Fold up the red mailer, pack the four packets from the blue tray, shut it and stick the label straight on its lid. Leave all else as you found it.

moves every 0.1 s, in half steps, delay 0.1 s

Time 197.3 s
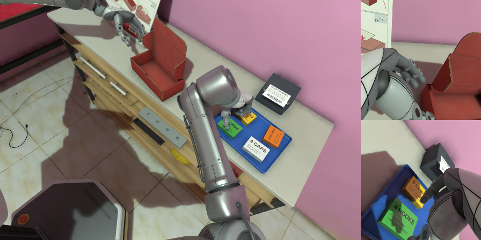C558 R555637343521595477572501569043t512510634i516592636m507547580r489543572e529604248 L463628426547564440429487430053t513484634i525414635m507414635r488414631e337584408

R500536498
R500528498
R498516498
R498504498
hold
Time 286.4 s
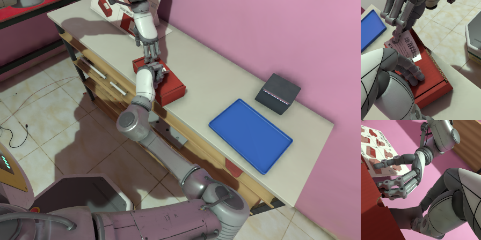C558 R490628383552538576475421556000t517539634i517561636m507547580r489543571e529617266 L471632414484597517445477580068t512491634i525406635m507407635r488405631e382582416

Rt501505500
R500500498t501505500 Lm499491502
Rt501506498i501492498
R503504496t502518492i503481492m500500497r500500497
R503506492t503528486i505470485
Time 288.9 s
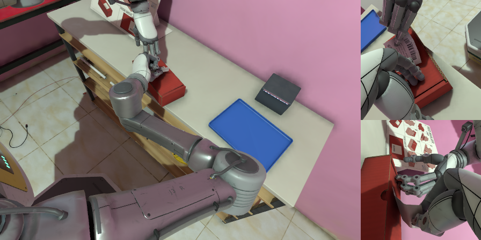C558 R489627385562556555463459583000t517544634i518554635m507549568r489547560e534600280 L471632415484597517445477580069t512491634i525406635m506406635r488405631e382581416

R502498498500500500500t502529486
R500492498504500501500t502529486
R498482498508496503500t502529486
R498480498513494506500t502529486
R500484498517492509500t502529486
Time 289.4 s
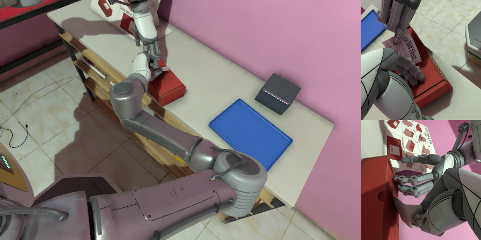C558 R489625385561555557462457582000t517544634i518554635m507549568r489547560e535599279 L471632415484597517445477580069t512491634i525406635m506406635r488405631e382581416

R502488498519490511500t502529486
R506492499521490511500t502529486
R506496499523490512500t502529486e502522464
R508498501524488514500t502529486
R510498502526486516500t502529486 Lm499488501
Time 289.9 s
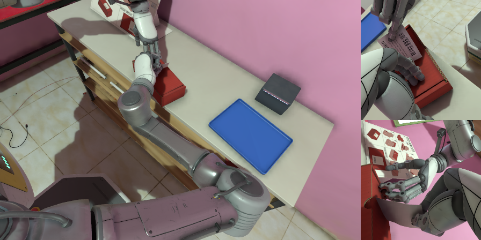C558 R489621386550549571461440570000t517544634i518554635m507549568r489547560e536604270 L471632415484597517444477580069t512491634i525406635m506407635r488405631e382581416

R512498502528486516500t502529486i506470484
R510502502522488514500t502529487
Rt502529487
Rt502529486
R500498500t502529486
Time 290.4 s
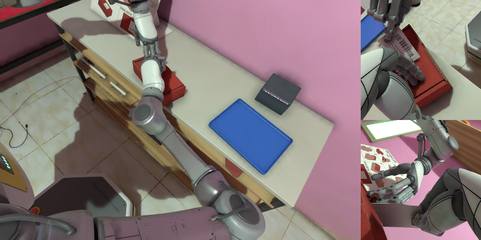C558 R491621387537540584463423553000t517544634i518554635m507549568r489547560e534612261 L471632415484597517444477580069t512491634i525406635m506406635r488405631e382581416

Rt502529486
R500500500502498498500t502529486 L500498498t499505500i500496500m499483501r500496500
R500502500505492497500t502529486 L500484498t499507499i500493500m499479500r500493500
R502506500505490497500t502529486 L500476498m500481499
R503508496504494499500t502529486 L499476496500500500500m500494499
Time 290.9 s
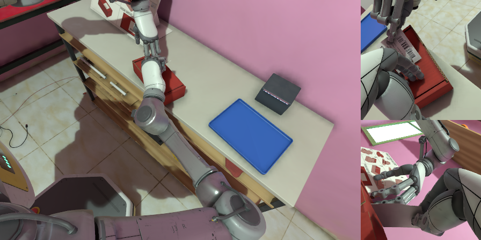C558 R491622387535537586460423550000t517544634i518554635m507549568r489547560e534612261 L471630415484597517444476580085t511496634i525401636m506389636r488400631e382581416

R503512492504498501500t502529486 L495484491495500493500m501509500
R504516486t502529486 L494492487489500482500m501513500
R506520487502498502500t502529486 L498496484489498480500
R508520487t502529486e501500492 L505498483492500489500m500505500
R508518489504500503500t502529486e501500494 L511502479495500495500e506504499
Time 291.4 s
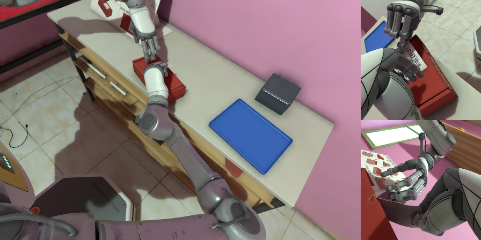C558 R493626385532535588459421547000t517544634i518554635m507549568r489547560e534613257 L471627412494599511442488581083t511498633i525400635m507398635r488399631e377582417

R505516491t502529486 L516504476
R503514492502500502500t502529486 L516506472
R503512494502500502500t502529486 L517508468
R501508496t502529486 L514506476
R498502498502500500500t502529486 L506502489
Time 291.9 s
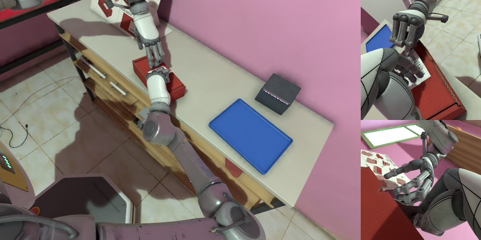C558 R494630383532534589461420545000t517544634i518554635m507549568r489547560e533614255 L475629406495599509442490581083t511498633i525400635m506399635r488399631e380584416

Rt502529486
Rt502529486
Rt502528486 L498498498
Rt502528486 L500504498
Rt502528486 L501512496
Rt502528487 L501518496
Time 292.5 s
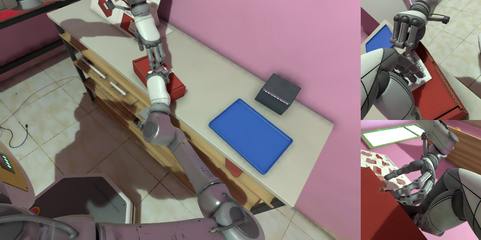C558 R494630383532533589461419544000t517544634i518554635m507549568r489547560e533614255 L477630404495599509442490581083t511498633i525400635m506399635r488399631e381584416

Rt502529487 L500518498
Rt502529487 L498514498
Rt502529487 L498512498
Rt502529486 L496512499
Rt502529486
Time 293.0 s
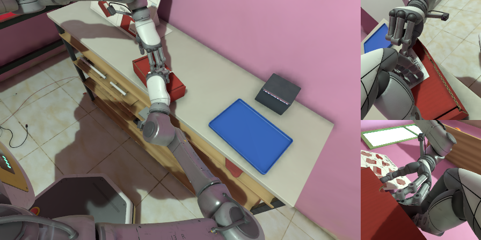C558 R494630383532533589461419544000t517544634i518554635m507549568r489547560e533614255 L477633404496600509442490581082t511498633i525400635m506400634r488399631e381586415

Rt502529486 Lm500498501
Rt501529486 Lm500498502
Rt501529486
Rt501515494i503484493 L498510500
Rt500501500i500499500
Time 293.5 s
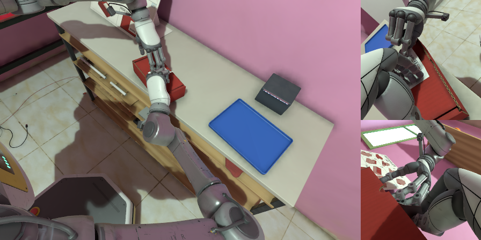C558 R494630383532533589461419544000t517544634i518554635m507549568r489547560e533614255 L477633404497600508442492581082t511498633i525399635m506400634r488399631e380587415

Rt500499500i500501500 Lm500497502
hold
Rt500499500i500501500 Lm500496502
Rt500499500
Rt499495500i499505500m500500501 Lm500495502
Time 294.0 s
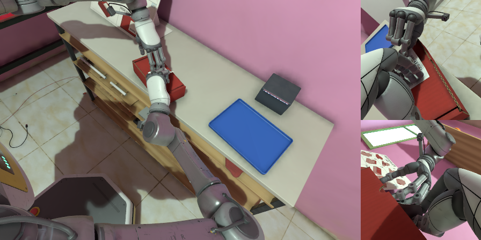C558 R494630383532533589461419544000t517542634i518556635m507549568r489547560e533614256 L477633404497600508442492581082t511498633i525399635m507401635r488399631e380587415

Rt499490500i499510500m500500502r500498505
Rt498485499i499513500m500498507r500497507
Rt497482499i499513500m500497507r500498508 Lm500495502
Rt497483499i499510500m500499507r500499506 Lm500495502
Rt498487499r500500504
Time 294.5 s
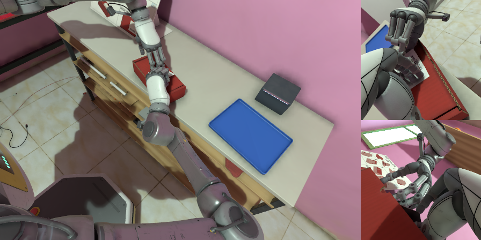C558 R494631383531533589461419544012t515529633i517568635m507547574r489544567e533614256 L477633404498600508442492581083t511498633i525399635m507399635r488399631e380587415

Rt498489500m499501504
Lm500497501
R503502496
R502500498m500500502
R500498500t499492501r500499501 Lm500498501
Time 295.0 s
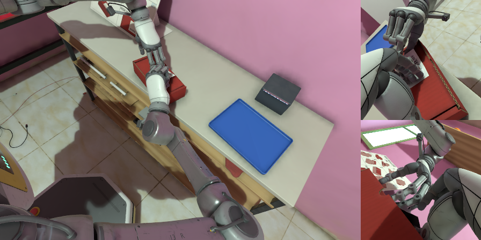C558 R494630384532533589461419544020t514524632i516574635m506547579r489544571e533614256 L477633404498600508442492581084t511498633i525399635m506398635r488399631e380587415

R498494502t499493502
R495492503
R493490505t499497501 Lm501498501
R493490505t500500501
Rt500503501 Lm500499501
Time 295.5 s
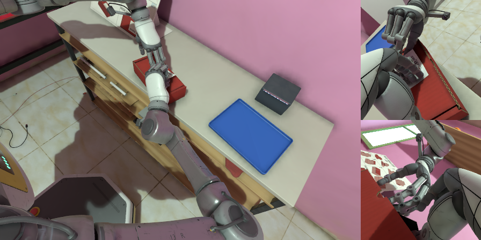C558 R493628384532534589461419544025t513518634i516571635m507547580r489543572e533614257 L477633404498600508442492581083t511498633i525399635m506398635r488399631e380587415

Rt501504500i500505501 Lm500499501
Rt501504500i500506501
R501500496t500504500i499507502
R504502488t501504500i499508502
R509500481499502504500
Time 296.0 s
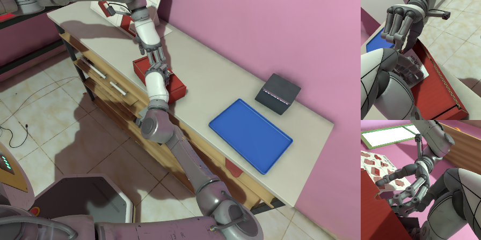C558 R493628384532533589461419544021t514522635i517572635m507547580r489543572e533614256 L477633404498600507442493581083t511498633i525399635m507398635r488399631e380587415

R512498476500508510500t501503499 Lm500500501
R514492472501522522500i500498499
R519486470502538539500i500497499e464556484 Lm500506502
R516488474502538539500i500497499 Lm499511502
R509494483501522520500 Lm499514502
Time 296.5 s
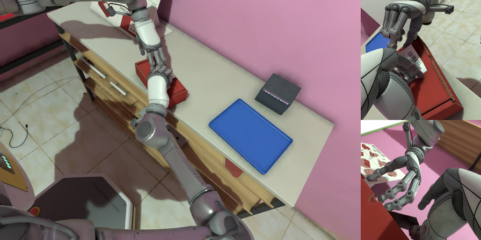C558 R497628379538539584483414548018t515526634i516575636m507547581r489543572e529621252 L477633403498600507442493581088t511498633i525399635m507389634r488399631e380587415

Lm499515502
Rt500501500 Lm499516502
Lm500514501
Lm499514501
Lm499515501
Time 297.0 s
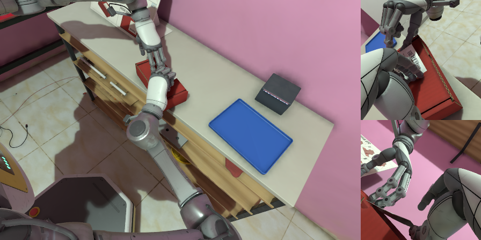C558 R498627376542542580495413549017t515527634i516574635m507547581r489543572e526625251 L478633403498600507442493581085t511498633i525399635m507395635r488399631e381587415

hold
R498500502
hold
hold
R498498500
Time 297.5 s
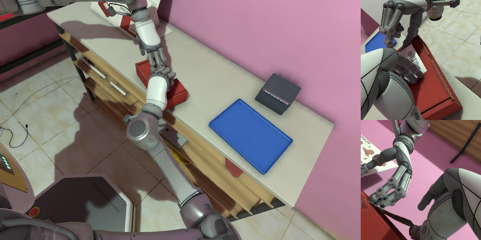C558 R498627377542542580495413548017t515527634i516574635m507547581r489543572e526625251 L477633403497600508442492581082t511498633i525399635m506401635r488399631e381587415

L493508505m500508500
R498500502 L495490503m500507500
L498474500m500505500
R496500501 L506472489504502503500m500496500
R496498499 L509486481502506500500m500492500
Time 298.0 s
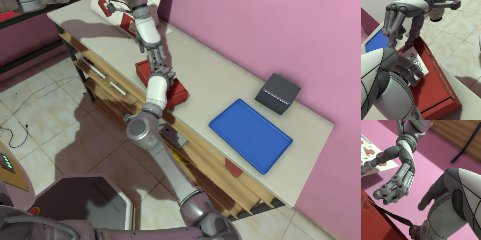C558 R498628377542542580495413549017t515527634i516574635m507547581r489543572e526625251 L477630404496600509442490581078t511498633i525399635m506409635r488399631e381586415

R496500499 L511498479502506500500m500492500
L511506483500506500500
L506512489
R500498500 L501518494
L501522496m500499500
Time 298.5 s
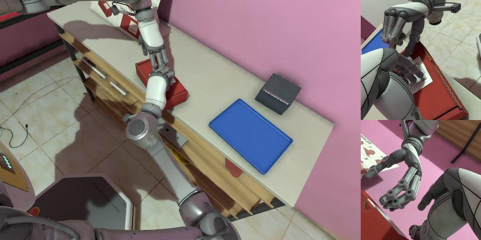C558 R497628377542542580495413549017t515527634i516574635m507547581r489543572e526626252 L480632400496599509446490584082t511498633i525399635m506400635r488399631e385586415

L500524498
L498520500
L498518500m500497501
hold
R500500500 Lm500496502
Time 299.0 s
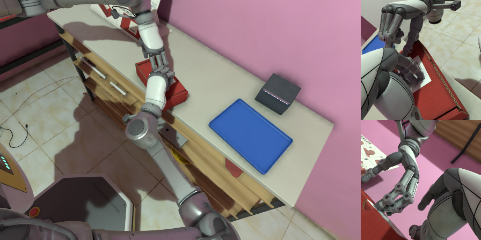C558 R497628377542542580495413548017t515527634i516574635m507547581r489543572e526625252 L480633399498600508446492584081t511498633i525400635m507402634r488399631e384588414

Lm500495502
hold
Lm500494502
R502500498 Li499499500m500493502
hold
Lm500492503
hold
Lm499491503
R505496491500508510500 L496516497505500509500m499490502
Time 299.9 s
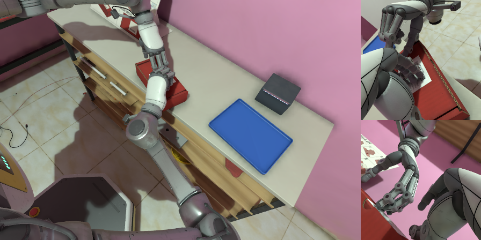C558 R497628377542542580495413548017t515527634i516574635m507547581r489543572e526625252 L480633399499600508446493584082t511498633i524399635m507402635r488399631e384588414

R518492476502522529500 L496512497508500513500
R525490467502534543500e462542494 L497510495508498515500m500489502
R526492465500540551500e453548505 L497510495506498513500i501500500
R523500467502544553500e441556515 L497510495
R523508469502548555500e431560526 L497512495505502507500m501489502
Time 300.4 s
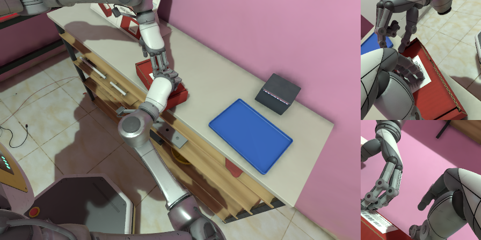C558 R502627371544554571530416545017t515527634i516574635m507547581r489543572e519633250 L480633399493599510446488583082t511498633i524399635m506401635r488399631e386586414

R518514476501538545500 Lm501489501
R508520487501520522500 Lm502489501
R503520494 L499514494
R500516498 L502514490m502489501
R500512498500502500500 L507514479m503488500
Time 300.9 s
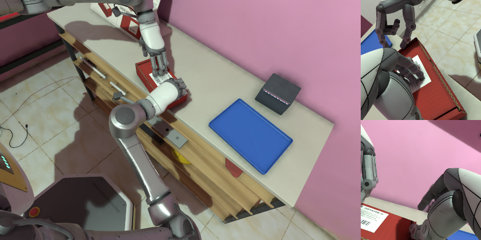C558 R506631366542567561564430532014t515530634i516574635m507547581r489543572e507643253 L480632399493599511446486583082t511498633i525399635m505401636r488399631e387586414

R502508500t499495501 L516514464m503487500
R504506501t499492502 L521514455m502486500
Rt498491502 L524512451m502484500
L521510457m502481500
Rt498490502 L515510468m501479500
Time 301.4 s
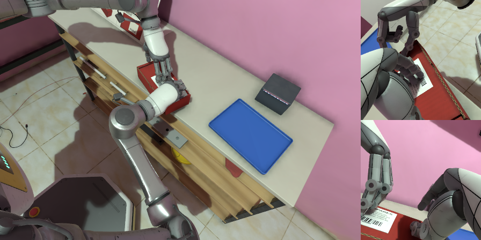C558 R506632366543567561564430531011t516533633i516574635m507547581r489543572e507643253 L484633391492599512446486583080t511498633i525400635m507405635r488399631e391587412

Rt498489502 L515510482i499500500m501478500
Rt498488502 L519510497m501477500
Rt498488502 L525510508m500475500
Rt498487502 L530510513m499476499e534490489
Rt498486502 L524510514m499478499
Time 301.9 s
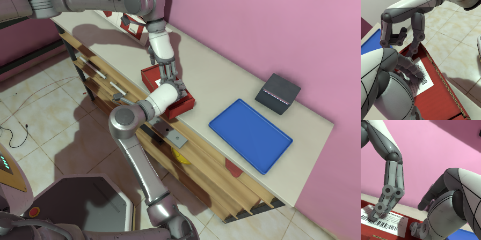C558 R506632366543567561564430531012t516532633i516574635m507547581r489543572e507643253 L489632389492599512447486583082t511498633i524399635m509401635r488399631e397586411

L510512512m498480499
Rt497485502 L496512514m497485499
Rt497484502 L484512526m494488500
L476512539m495493500
Rt497483502 L470512548m494501502
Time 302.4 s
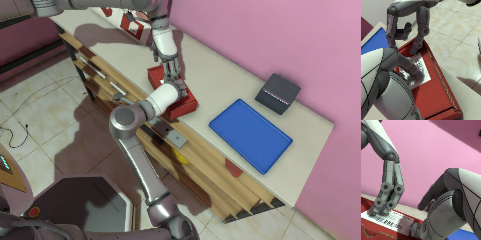C558 R506632366543567561564430531013t515531634i516574635m507547581r489543572e507643253 L490632394492599511447487584091t511498633i524399635m511384634r488399631e398585411

Rt497483502 L470510548m494508502
Rt497482502 L471508544m494515505
Rt497482501 L477508533m496518505
Rt497481501 L485508518m498521505
L481508503m500524505
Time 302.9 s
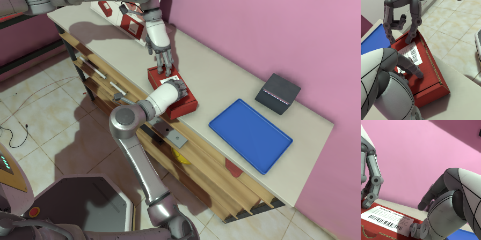C558 R506631366543566561564430531014t515530634i516574635m507547581r489543572e507643253 L484633404493599510447487584095t511498633i524399635m504374632r488399631e392585413

Rt497480502 L468510487m500526504
L462512482m501529502
Rt497479502 L470512487m504527500
L483512493m504521499
Lm502511499
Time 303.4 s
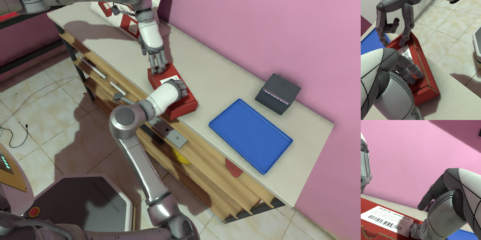C558 R506631366543566561564430531014t515530634i516574635m507547581r489543572e507643253 L478633401493599511447486583080t511498633i524399635m503405635r488399631e385586414

Rt496478501 L496506499i501500500m501496500
Lm501486500
Li502501500m501485500
Rt496477501 Lm501489500
Lm500490501
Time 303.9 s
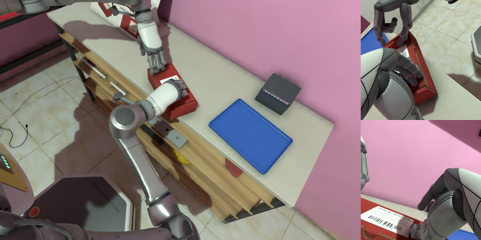C558 R506631366543566561564430531015t515529634i516574635m507547581r489543572e507643253 L477633401491599512447486583080t511498633i524398635m506407634r488399631e385586415

R498504500 L496502497m500491501
R498488498t496477501 L496484497i502502501m500490502
R503474496t496477501e513492508 L499470496m500489501
R514478488500498500500 L506472489m500497500
R528488478501496496500t499491500 L518486476500502502500i499500500m500503500
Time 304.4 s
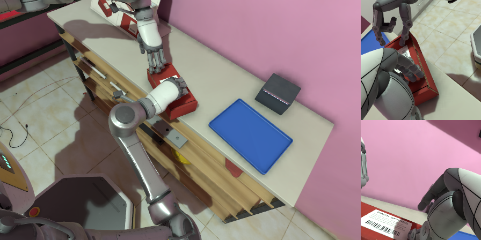C558 R507628366543567561564430531028t513516635i516574635m507547581r489543572e508642254 L477630401491599512447485583085t511498633i526400636m506395636r488399631e385584415

R546496467503494494500t500499500 L540494453500506500500m500505500e550496488
R554504464503494494500t501505500 L557498434500510500500e568496480
R541510472503496496500t501509500 L566498425500512500500
R519514485t502510499 L564498427500510500500
R505518493t502509499 L548500441500508500500
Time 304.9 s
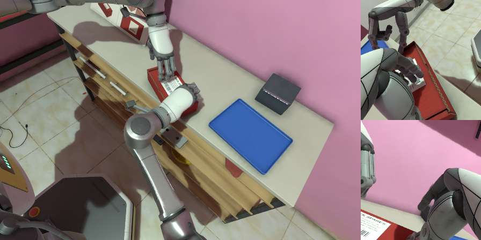C558 R517628359542564564561428533029t513515635i516574635m507547581r489543572e515637241 L489628388491599513452484587083t511498633i525400636m506399636r488399631e398583411

R500520498t501507499 L531504458500506498500
R498518500t501505500 L516518476
R498514502e502498498 L506530489
R500510502 L501526496
Rt499495501 L498514502
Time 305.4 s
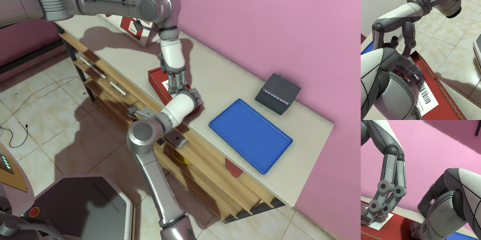C558 R518632358542564564561427533012t516532633i516574635m507547581r489543572e514637238 L497632378491599513456484589083t511498633i525400636m506399636r488399631e408585406

Rt499494501 L490510515
Rt499492501 L484510528m500498501
Rt498491501 L475510543
Rt498490502 L469510554m500505502
Rt498489502 L469510556m500508502
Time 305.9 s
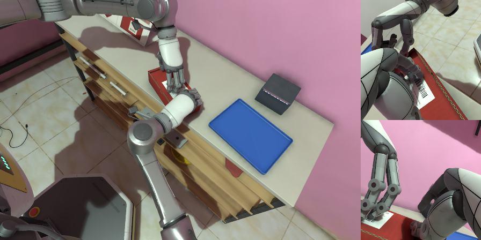C558 R518632358542564564561427532011t516533633i516574635m507547581r489543572e514637238 L495633383493599512456487589086t511498633i525400636m507393634r488399631e404586407

Rt498488502 L472510550m500509502
Rt498487502 L478510537m499511502
L486506528m499515502
Rt498486502 L493490521m499522502
Rt497485502 L498476516m499524501
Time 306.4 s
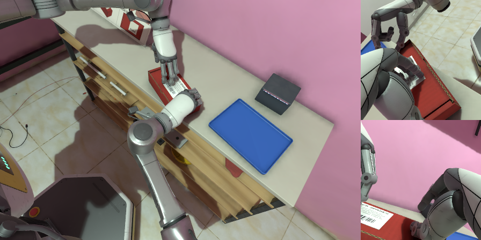C558 R518632358542564564561427532012t516532633i516574635m507547581r489543572e515637238 L490632392494599511457488589090t511498633i525400636m507386635r488399631e399585410

Rt497484502 L501478504m500505500
Rt497484502 L500488498m501495499
Rt497483502 Lm501492500
Rt497482502
Lm500497500
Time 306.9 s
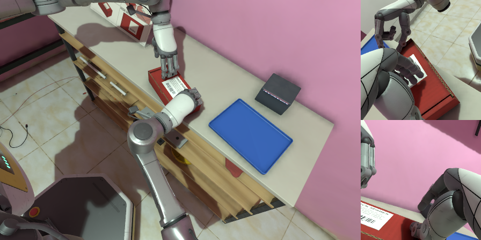C558 R518632358542564564561427532012t516532633i516574635m507547581r489543572e515637238 L490629394492599513456485589080t511498633i525400636m506404636r488399631e400583410

Rt497481502
Rt497481502 L498500500
Rt497480502 L498500502
Rt496479502
hold
Rt496478502
hold
Rt496478502 L515498484500496500500
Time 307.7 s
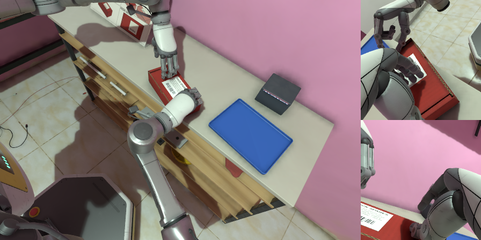C558 R518631358543564564560427532014t515531634i516574635m507547581r489543572e515637238 L490629395492599513456485589083t511498633i525400636m507399636r488399631e400583410

Rt496477502 L540498462500492500500e541494484
L554498452500492500500
Rt496476502 L552498453500492500500
L540498464500494498500
L529498472500496498500
